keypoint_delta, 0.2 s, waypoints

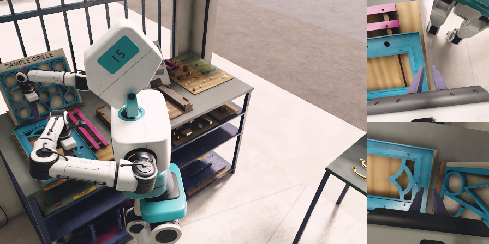R -751 1057 1362, 0 100 0, -63 0 78, 28. L -458 1034 995, 1 100 -1, 64 -2 -77, 28. Base. Camera 1123, 3 61 79, 100 -4 0

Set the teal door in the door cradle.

R500500499 L497521510498501501499499502 B500500500
